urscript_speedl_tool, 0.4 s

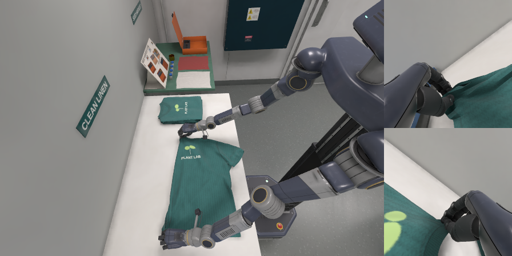R -117 991 715, -47 88 0, -88 -47 0, 0, tips 15 53 119, 22 55 125, 3 56 125, -13 51 122, -28 53 110. L -176 989 116, -51 86 0, 86 51 0, 0, tips 15 -44 122, 19 -60 126, 4 -59 126, -13 -52 122, -28 -54 109. Base. Camera 1030, -4 78 62, 100 5 0

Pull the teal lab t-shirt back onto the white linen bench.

speedl(in_tool([0.000, 0.001, 0.001, 0.00, 0.00, 0.00]), a=5) # right
rq_move(220) # right
set_thumb([-0.005, -0.079, 0.024]) # right
set_index([0.004, 0.038, 0.013]) # right
set_middle([0.000, 0.022, 0.008]) # right
set_ring([0.000, 0.020, 0.000]) # right
set_little([0.000, 0.022, 0.000]) # right
speedl(in_tool([0.002, -0.002, -0.002, 0.00, 0.00, 0.00]), a=5) # left
rq_move(227) # left
set_thumb([-0.007, 0.072, 0.025]) # left
set_index([0.002, -0.038, 0.010]) # left
set_middle([0.000, -0.018, 0.005]) # left
set_ring([0.000, -0.019, 0.000]) # left
set_little([0.000, -0.015, 0.000]) # left
set_base([0.000, 0.000, 0.000])
